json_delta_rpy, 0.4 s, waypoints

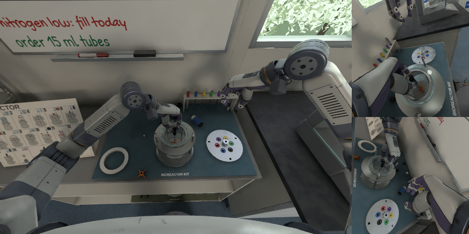R 477 -204 1094, 1 0 -100, 63 77 0, 25, tips 15 27 124, 24 67 125, 6 67 125, -10 40 66, -22 39 60. L 448 6 980, -20 -16 -97, -51 86 -3, 4, tips 16 -34 124, 16 -60 126, 6 -45 63, -10 -43 56, -22 -41 51. Base. Head 0 50. Camera 127 0 1438, 64 0 -77, 0 -100 0

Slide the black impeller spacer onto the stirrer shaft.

{"right": {"position": {"x": 0.1, "y": -0.1, "z": -0.1}, "thumb": {"thumb_x": 0.0, "thumb_y": 0.2, "thumb_z": 0.0}, "index": {"index_x": 0.0, "index_y": -0.1, "index_z": 0.0}, "middle": {"middle_x": 0.0, "middle_y": 0.7, "middle_z": -0.1}, "ring": {"ring_x": 0.0, "ring_y": -0.1, "ring_z": 0.0}, "little": {"little_x": 0.6, "little_y": 0.1, "little_z": -0.6}}, "left": {"position": {"x": -0.2, "y": -0.2, "z": -2.8}, "rotation": {"roll": 0.0, "pitch": -0.1, "yaw": 0.0}, "grip": 0.00, "thumb": {"thumb_x": 0.0, "thumb_y": -5.0, "thumb_z": -2.0}, "index": {"index_x": 1.0, "index_y": 6.0, "index_z": -2.0}, "middle": {"middle_x": -0.1, "middle_y": 0.6, "middle_z": 0.6}, "ring": {"ring_x": -0.1, "ring_y": -0.3, "ring_z": -0.2}, "little": {"little_x": 0.5, "little_y": 0.4, "little_z": 0.3}}, "base": {"forward": 0.0, "left": 0.1, "turn_left": 0.0}}
